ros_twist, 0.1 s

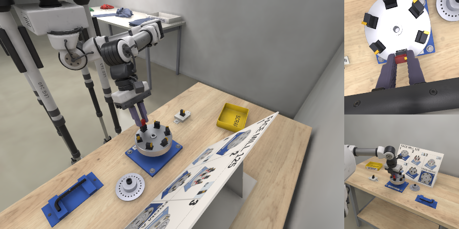R 695 1 941, 34 2 -94, 5 -100 0, 18. Base. Camera 1058 -245 1329, -52 57 -64, 72 69 2

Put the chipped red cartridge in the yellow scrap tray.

twist: {linear: {x: 0.011, y: 0.032, z: 0.118}, angular: {x: 0.00, y: 0.00, z: 0.08}}
gripper: {position: 0.000}
cmd_vel: {linear: {x: 0.000, y: 0.000}, angular: {z: 0.00}}
